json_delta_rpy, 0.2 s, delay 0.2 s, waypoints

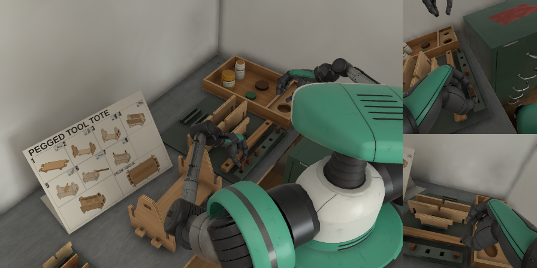R 573 -321 200, 6 48 -87, 94 25 21, 28, tips 15 25 124, 21 68 125, 4 69 125, -12 69 122, -28 71 109. L 464 -87 79, -34 -17 -92, -43 90 -1, 7, tips 15 -32 124, 16 -63 124, 6 -44 66, -10 -40 59, -21 -39 53. Base. Camera -311 471 1131, 63 -33 -70, -46 -89 0

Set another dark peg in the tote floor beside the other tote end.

{"right": {"position": {"x": 0.1, "y": 0.8, "z": -0.8}, "rotation": {"roll": -0.2, "pitch": 0.6, "yaw": 0.2}, "grip": 0.30, "thumb": {"thumb_x": 0.1, "thumb_y": -0.8, "thumb_z": -0.2}, "index": {"index_x": 0.2, "index_y": 0.2, "index_z": 0.2}, "middle": {"middle_x": 0.0, "middle_y": 0.1, "middle_z": -0.5}, "ring": {"ring_x": 0.0, "ring_y": 0.2, "ring_z": 0.0}, "little": {"little_x": 0.2, "little_y": 0.8, "little_z": 0.0}}, "left": {"position": {"x": 0.1, "y": -0.1, "z": 11.7}, "rotation": {"roll": 0.2, "pitch": 0.5, "yaw": -0.4}, "grip": 0.00, "thumb": {"thumb_x": 2.3, "thumb_y": -21.6, "thumb_z": -8.0}, "index": {"index_x": 2.9, "index_y": 19.0, "index_z": -7.0}, "middle": {"middle_x": 0.0, "middle_y": -1.0, "middle_z": -3.4}, "ring": {"ring_x": -0.1, "ring_y": -0.8, "ring_z": -1.4}, "little": {"little_x": 0.0, "little_y": -1.0, "little_z": -2.0}}, "base": {"forward": 0.0, "left": -0.1, "turn_left": 0.0}}
